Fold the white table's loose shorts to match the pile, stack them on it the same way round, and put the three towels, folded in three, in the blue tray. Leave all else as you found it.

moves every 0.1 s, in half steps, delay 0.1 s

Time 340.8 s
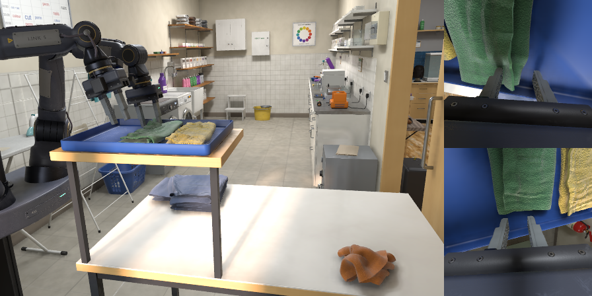C516 R430545487530595493593469478030e339494465 L440560543517598495404518523048e356490567

L489488502500500498500
L494478501499500496497
L497470495499500494500
L500466492499500494491e489500496
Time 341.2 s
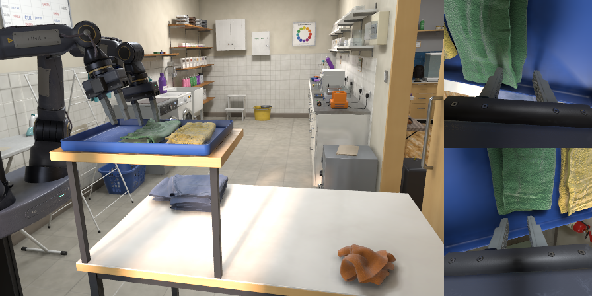C516 R430545487530595493593469478030e339494465 L438557543519598495405520523048e353489569

L505466487498500491500
L507468483498500491495
L509470483498500491500
L508470481498500491496
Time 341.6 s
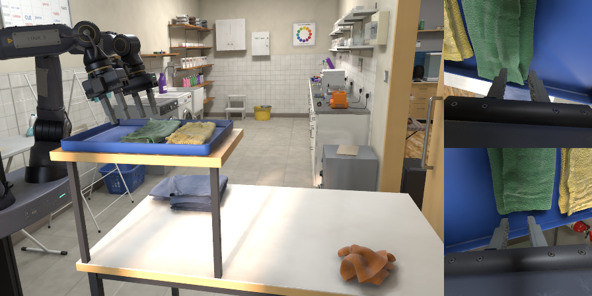C516 R430544487530595493592469478030e339494465 L440550540525597494406526523034e351489569

L507472483498500491500
L505478485499500494500
L503488493
hold
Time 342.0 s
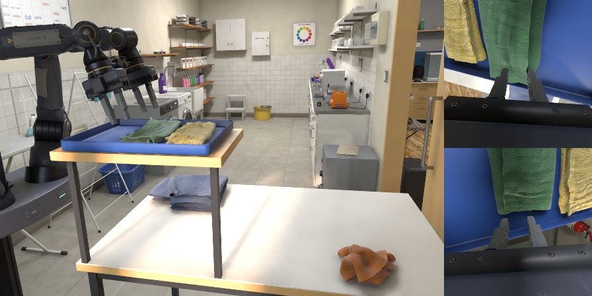C516 R430544487530595493592469478030e339494465 L442545536530595493407530522030e350489568

L498498502
hold
L497498504
R493498497 L497498507498494500500
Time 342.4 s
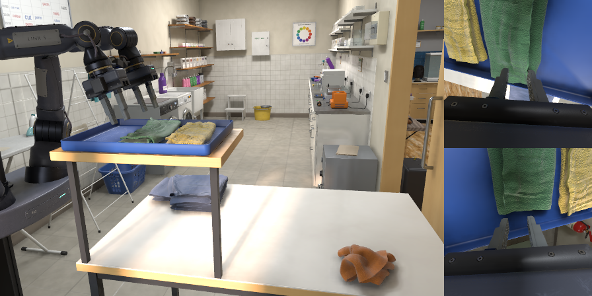C516 R430545487530595493592469478030e339494465 L442545536530595493407530522030e351489568

R485496493 L493498515496488501500
R476494487 L488496522495480505500
R469494482 L486494530493472507500
R467494480502500502500 L484492532493468507500e489496504
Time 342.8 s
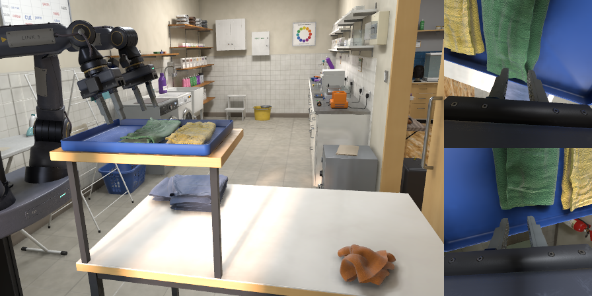C516 R427544485530595493592469478030e336494464 L440544539528596493405529511030e350488569

R465494479 L483492534493468507500e489496504
R465492479500500502500 L483494534493468507500e491498506
R465494481 L485494534493468507500e492498509
R465492479500500502500 L485494536493466507500e492496509
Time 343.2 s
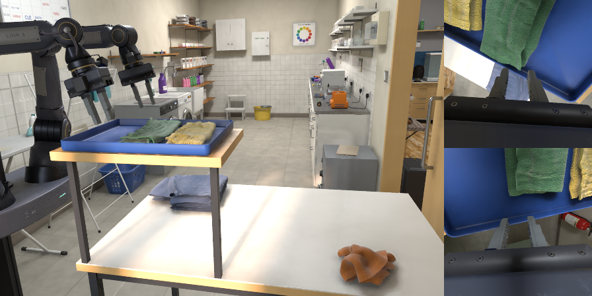C516 R420543480529596493593470477030e329492462 L437543546525597494404524487030e347487571

R465492479500500502503 L485494534493468507500e492496509
R465494479 L483494534493468507500e492498509
R467494480502502502500 L484494532493468507500e492498509
R467492480 L484494532491470506500e492498509
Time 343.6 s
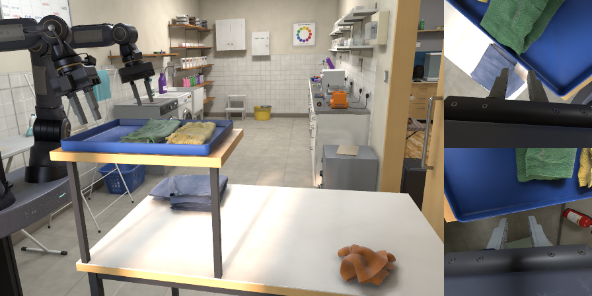C516 R413542476528596493593471477033e322491461 L434542553522597494409518462030e345487573

R465492479 L486494532491470506500e494498509
R465494481 L485494534493468507500
R465494481500500502500 L483494534493468507500
R465492479 L483494534493468507500
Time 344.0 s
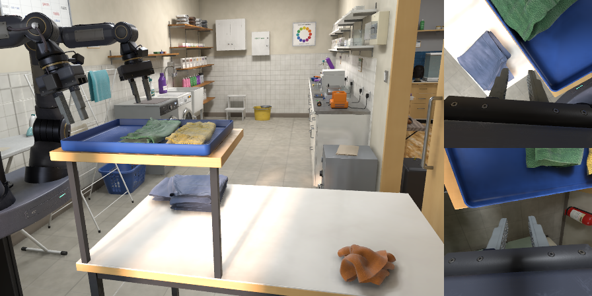C516 R406541471527596493593472477033e315490461 L432541560519598493420511441030e343486575

R467492480500500502500 L486492532493468507500
R467494480 L486492532492468509500
R467494480500500502500 L486494530493470507500
R472494485 L487496524495476505500
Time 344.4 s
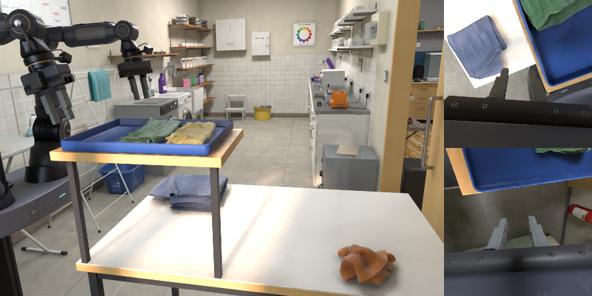C516 R400539466526596493593473477033e308490461 L429539566515598491435503424030e342486578

R479496490 L490496519497484504500
R491498496 L494498509498492502500
hold
hold
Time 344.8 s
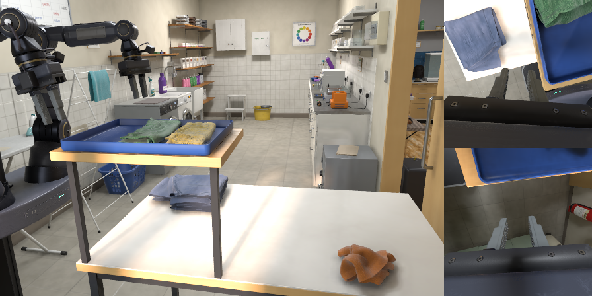C516 R397539464525597493594474477033e304490462 L428539569515598490444500417030e341485579

hold
B500502500
B499507500
B499515500
R499498506500500500500 B498523500
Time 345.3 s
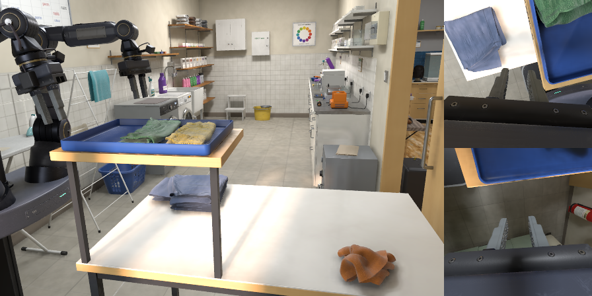C516 R397539465525597493594474477033e304490463 L428539570515598490444500417030e341485580

B498531500
B497538500
R498498502 B497545500
B496549501
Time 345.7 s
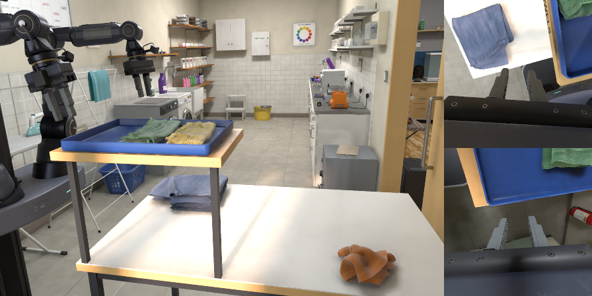C516 R399539477525597494594474477033e307490475 L430539582515598490444500417030e343485593

B495555501
B495561501
B495565500
B495568500
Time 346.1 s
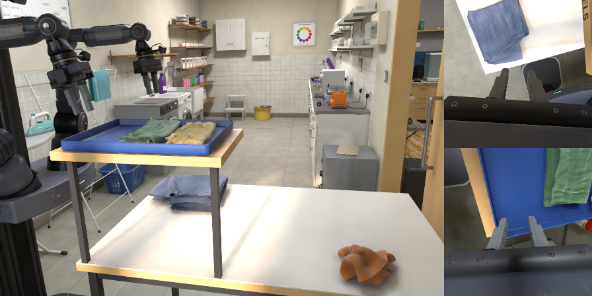C516 R403539500525597494594474477033e311490498 L433539606515598490444500417030e347485616

B494571500
B494573501
B494574501
B494572501
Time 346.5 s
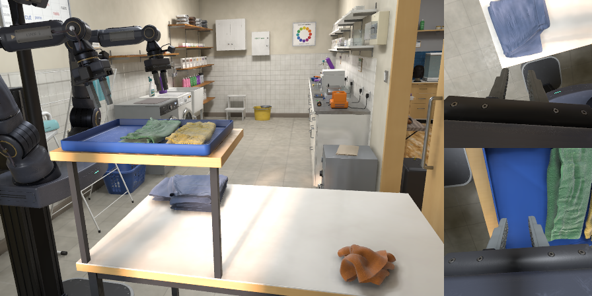C516 R408539530525597494594474477033e316490528 L438539635515598490444500417030e352485645

B494572500
L497498504 B495568500
B495567500
B495562501
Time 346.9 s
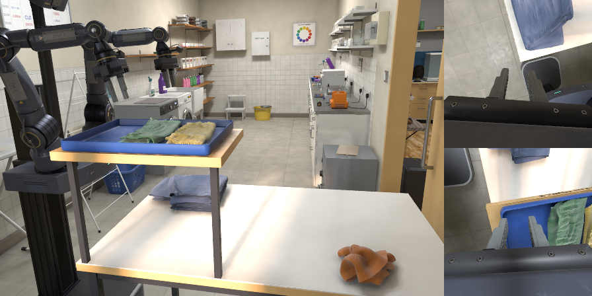C516 R413539561525597494594474477033e321490558 L443539666515598490444500417030e357485676

B495556501
B496552501
B497545500
B497540500
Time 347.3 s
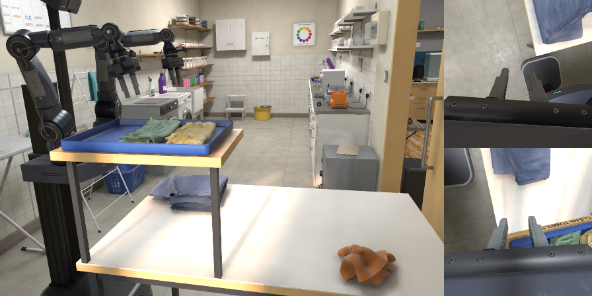C516 R417539586525597493594474477033e325490582 L447539692515598490444500417030e361485700

B497533500
B498525500
B499518500
B499509500
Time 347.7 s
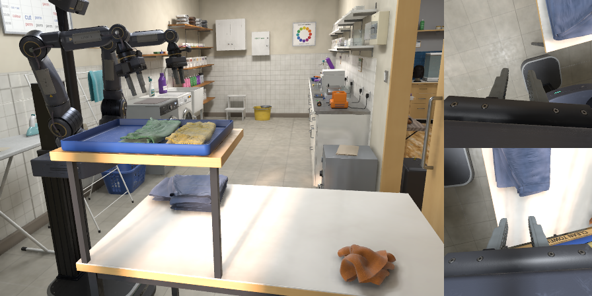C516 R420539600525597493594474477033e327490597 L450539706515598490444500417030e363485715

B500504499
B500504494
R496498499 B500509487
B500515480
